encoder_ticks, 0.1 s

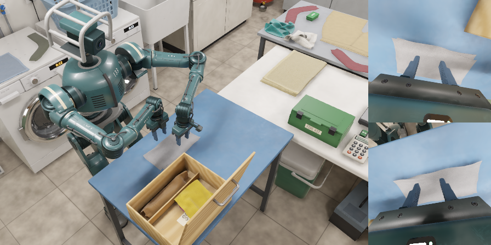R joints 75 -7 -95 98 71 -90 107, 295 123 875, 6 0 -100, 1 100 0, 50. L joints 83 45 -99 110 84 -80 -115, 404 173 875, -7 -1 -100, 0 -100 1, 50. Torso joints 398. Base. Camera 1146 -585 2084, -48 50 -72, 75 66 -4
2903,1967,966,3162,2860,1025,3261,50,2995,2563,926,3299,3009,1135,744,50,398,0,0,2048

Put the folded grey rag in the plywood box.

2902,1926,963,3109,2860,1034,3248,50,2994,2518,922,3289,3006,1138,776,50,398,0,0,2048
